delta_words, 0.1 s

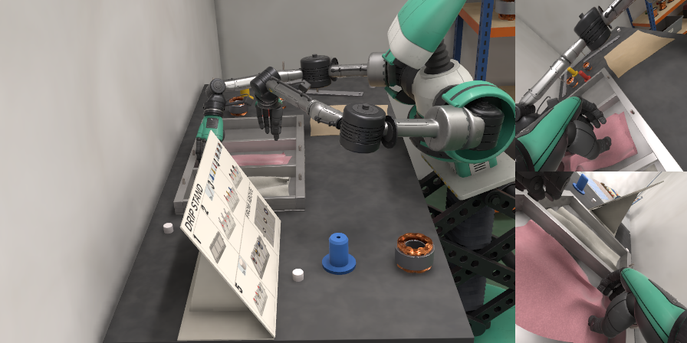R -185 823 1652, -10 99 -5, -6 -6 -100, 47, tips 15 15 124, 21 76 125, 4 77 125, -13 72 122, -28 74 109. L 1 728 1627, 0 100 1, -5 1 -100, 24, tips 15 -27 124, 21 -67 125, 4 -66 125, -13 -67 122, -27 -69 109. Base. Camera 845, -3 46 89, 100 7 0

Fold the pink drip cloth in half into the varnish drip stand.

R up 1 tipaway 0 open 1t501499500i500501500m500502501r500502500l500503501 L up 2 near 2 open 3t500502500i500499500m500498500r500498500l500498500 B500500500
